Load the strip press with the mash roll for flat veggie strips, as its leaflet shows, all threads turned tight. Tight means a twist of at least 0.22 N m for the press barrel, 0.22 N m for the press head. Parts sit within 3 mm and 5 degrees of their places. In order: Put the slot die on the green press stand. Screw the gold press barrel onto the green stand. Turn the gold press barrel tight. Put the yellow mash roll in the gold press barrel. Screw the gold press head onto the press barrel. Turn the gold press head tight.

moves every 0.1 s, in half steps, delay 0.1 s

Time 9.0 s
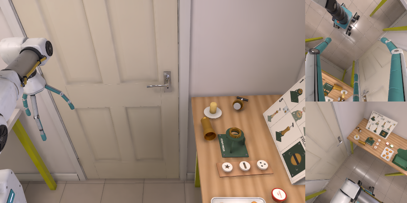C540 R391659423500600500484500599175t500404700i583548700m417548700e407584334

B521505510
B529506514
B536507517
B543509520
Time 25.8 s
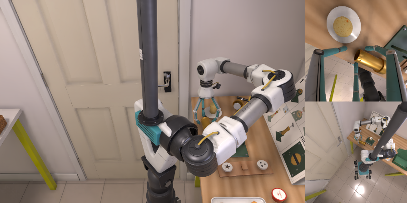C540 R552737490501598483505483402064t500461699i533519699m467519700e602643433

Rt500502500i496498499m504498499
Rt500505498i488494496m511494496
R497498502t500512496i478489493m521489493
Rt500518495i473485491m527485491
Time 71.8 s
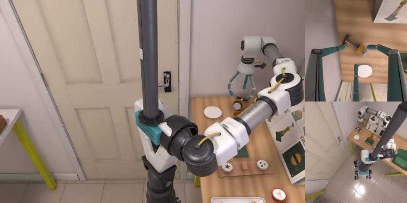C540 R603719518502600503449504414084t500451700i542524699m459524699e606642427

R497542499
R498562501
R498572501
R498568501
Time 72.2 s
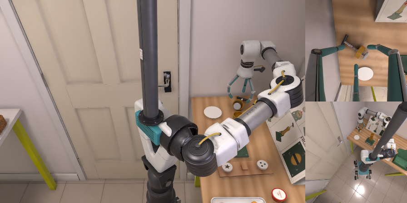C540 R603726518502600503448504414084t500451700i542524699m459524699e606644427

R497556502
R497536502
hold
hold
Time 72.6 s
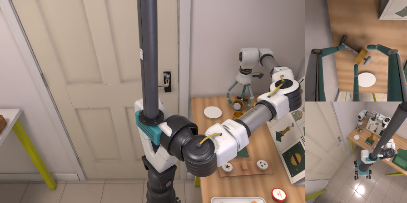C540 R603734519502600503449503414084t500451700i542524699m459524699e607649428

Rt500503500i498499500m502499500
Rt500508500i493496500m507496500
Rt500512500i490494500m510494500
Rt500512500i490494500m510494500
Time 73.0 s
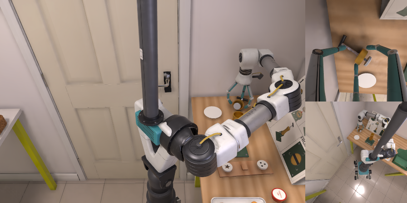C540 R603735519502600503449504414073t500457700i538522699m463522699e607650428

Rt500503500i496498500m504498500
Rt500507498i488494498m512494498
Rt500513496i478488495m522488495
Rt500519495i472485492m528484492
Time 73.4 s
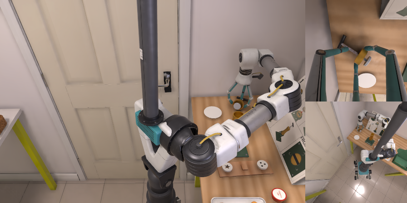C540 R603735519502600503449504414062t500465699i534519699m467519699e607650428

hold
R497496499t500489504i496504501m504504501
Rt500484505i496505501
Rt500484505i495506501m505506501
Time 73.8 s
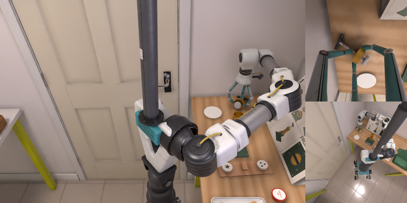C540 R603736519502600503449504414052t500474698i533513699m467512700e607650428

Rt500497501i492505500m508505500
Rt500501500i491504500m509504499
Ri490503499m510503499
Rt500503499i492500498m508500498
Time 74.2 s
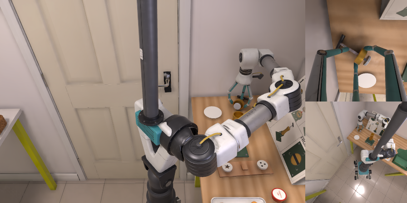C540 R603735519502600503448504414060t500466700i533518701m467518701e607650428

Rt500509498i487494497m513494497
R496498498500502500500t500514497i480490495m520490495
R497490495502508499500t500514497i476488494m524488494
R496482491502514499500t500492502i494501500m505501500
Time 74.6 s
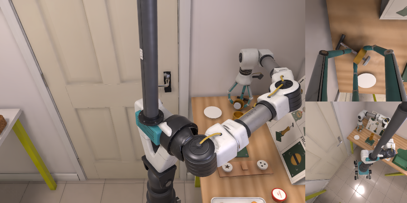C540 R603735519502600503448504414052t500476698i533515700m467515700e607650428

R495482489502524499500t500486503i494504500m506504500
R493488490500526500500m507505499
Rt500497500i491502498m509502498
Ri490501498m510500498
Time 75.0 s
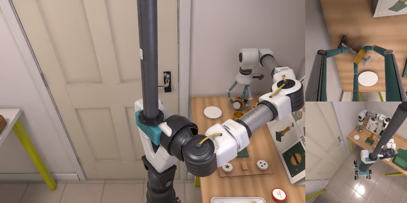C540 R603734517502600504439505421060t500467700i533517701m467518700e608648426

Ri489500498m511498498
Ri489499498m512497498
Ri488499498m513497498
Ri487498498m514496498
R496496498500504500500i486498497m515496497
R495494496500512500500i485498497m516495497
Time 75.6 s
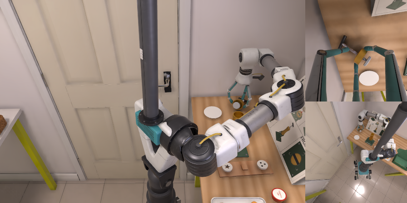C540 R603734517502600504437504423059t500467699i533518700m467519700e608648426

R494494494500524500500i484497497m517495497
R495494492500534500500i484497497m518495497
R493496490498540501500i483497497m519495496
R495500489497538499500i482497496m519494496
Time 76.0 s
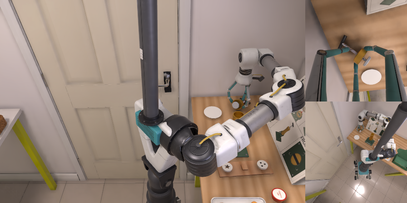C540 R602733516503600503427504432059t500467699i533518700m467518700e608647425

R495506492499528498500i481496496m520494496
R495510496500518500500t500494500i486499497m515498496
Rt500488500i492503497m510502497
Rt500486500i497506498m505505497
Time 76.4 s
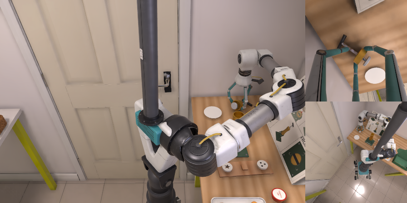C540 R602735515503600502418504444061t500464700i533518700m467517700e608647425

R497498499i498506498m503505498
Ri499504499m501504499
Ri500502499m500503499
Rt500499500i501501500m498502500
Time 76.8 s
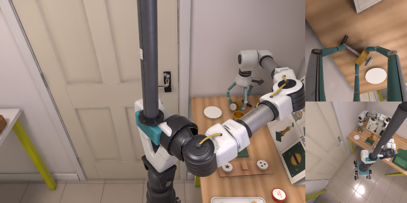C540 R602735514503600503417504444075t500452699i535525698m466524698e608647425

Ri502501500m497501500
Ri503500501m496500501
Ri505499501m494499501
Ri505498501m495499501
hold
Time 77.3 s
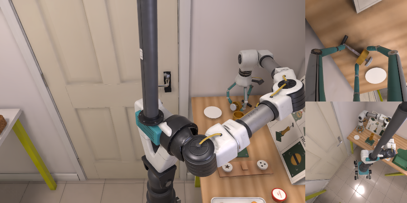C540 R602735514503600502417504444081t500452699i538525699m462525699e608647425

hold
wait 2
R496478500
R494458499
R494442499
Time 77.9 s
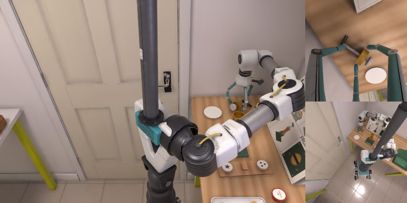C540 R602735514503600502417504444083t500452699i541524699m459524699e608647425

R497442499t500498500i502501500m497501500
R516458511
R540472529498500501500i502501500
R566484548497500502500
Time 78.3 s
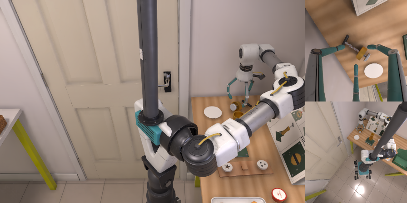C540 R602726515503600503417504444086t500450699i543524699m457525699e607643424

R585488562495502503500
R581490560
R567490549497500502500
R543492530
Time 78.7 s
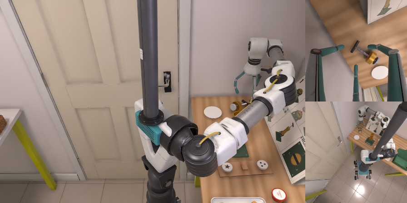C540 R614724523501600500417501445088t500450699i543525699m456525699e602647434

hold
hold
hold
hold
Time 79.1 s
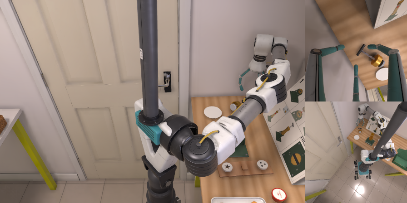C540 R620724526500600499417499444088t500450699i543525699m456525699e598650439

hold
R496518498502502499500
R494540494
R493566493500504500500
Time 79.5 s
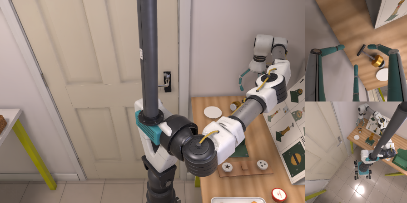C540 R620725526500600500417500445088t500450699i543525699m456525699e599650439

R493580493
R494578494
R494566499
R494542499
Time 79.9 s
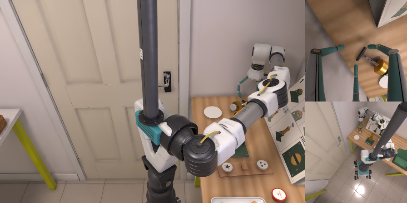C540 R620735525500600500416500446088t500450699i543525699m456525699e601655438

hold
hold
Rt500503500i497499500m503499500
R497500499t500508500i493496500m508496500
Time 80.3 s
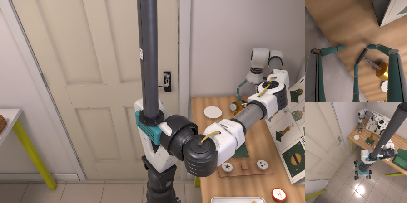C540 R619741525500600500416500446088t500450699i543525699m456525699e601658438

Rt500512500i490494500m511494500
Rt500503500i497498500m503498500
Rt500508498i488493498m511494498
Rt500514497i478488496m521488496
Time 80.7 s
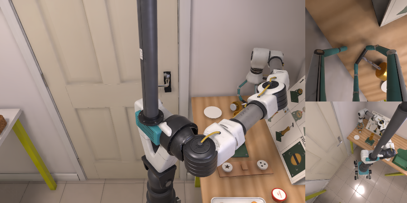C540 R619741525500600500416500446071t500460700i538521700m463521699e601658438

Rt500521496i471484493m528484493
Rt500514497
Rt500489503i496504501m504504501
Ri497506501m503506501
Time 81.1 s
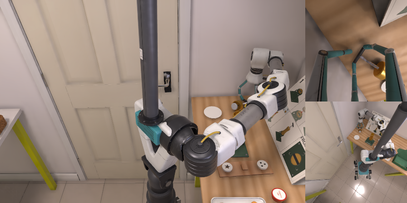C540 R619741525500600500416500446051t500479695i535512699m464511698e601658438

Ri496507501m504506501
Ri494506500m507506501
Ri493506500m508506500
Ri492505500m509505500
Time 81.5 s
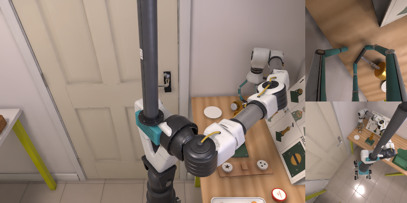C540 R619741525500600500416500446066t500463699i536519700m463518700e601658438

Ri491502499m509504499
Ri490501499m510502499
R496496498i489500499m511502499
R494474499i488500498m512501499
R496446498i487499498
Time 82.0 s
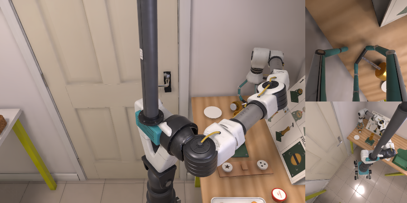C540 R619741525500600500416500446068t500463699i536522700m464521700e601658438

R497410499i487498498m513499498
R496388498i486496498m514498498
R491382497m515497497
R484388494i485495497m516496497
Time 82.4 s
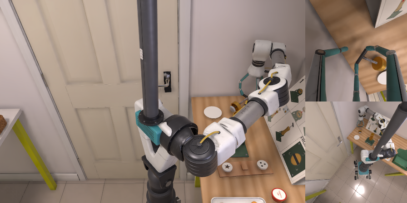C540 R619728525500600500416500446069t500463699i536522700m464522700e601653437

R470410483i484494497m516495497
R456434472500500500500i482494497m516495497
R444460465i482495497m517495497e519460459
R441474460500502500500i481495497m518495497
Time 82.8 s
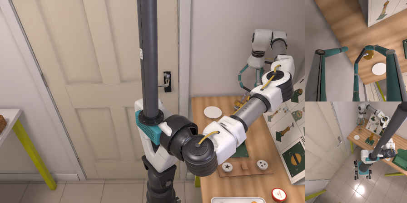C540 R615714523501600500416501446067t500463699i536519700m464520700e601644435

R451466465500504500500i481496497m519495497
R464446466501508497500i480496496
R473420458501512494500i479496496m520495496
R470400443502516492500m521495496
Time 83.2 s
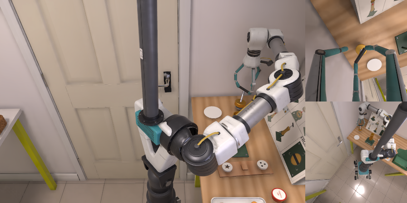C540 R608709517502600501414502448066t500463699i536519700m464519700e604638427

R464390426502520489500i478496496m522496496
R461386413502522489500m523496496
R459386407502522489500i477496496
R457386404502522489500m524496495
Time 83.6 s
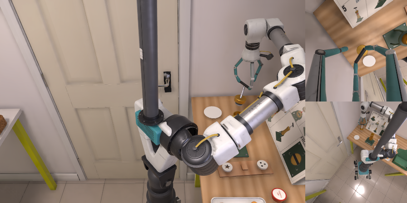C540 R604692506508600502410509458066t500463699i535519700m464519700e605626417

R457386404502522489500i476496495m525495495e486424416
R456386402501522487500i475496495m526495495
R457386404501522487500
R457388404501522487500i474496495m527495494
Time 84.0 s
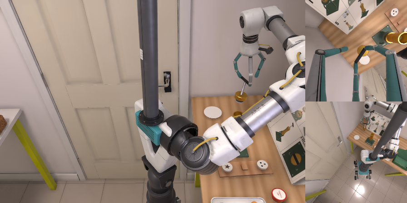C540 R598674490516599503406516469066t500463699i535519700m464519700e603614403

R457396404502522489500i473496495m528495494
R457410404502522489500
R457438404502522489500i472496494m529495494
R457466404501522487500i471496494m530495494
